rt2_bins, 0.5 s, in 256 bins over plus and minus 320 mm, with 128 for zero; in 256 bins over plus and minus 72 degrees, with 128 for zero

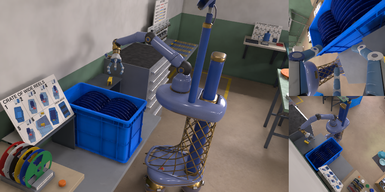R 582 67 474, -30 65 -69, 28 -64 -72, 85, tips 0 -51 146, 44 26 147, -44 25 146. Base. Camera -246 1785 1293, 28 -84 -47, -93 -36 10

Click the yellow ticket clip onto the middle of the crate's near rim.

0 137 118 121 100 113 187 101 128 128 128 128 128 128 128 128 128 128 128 128
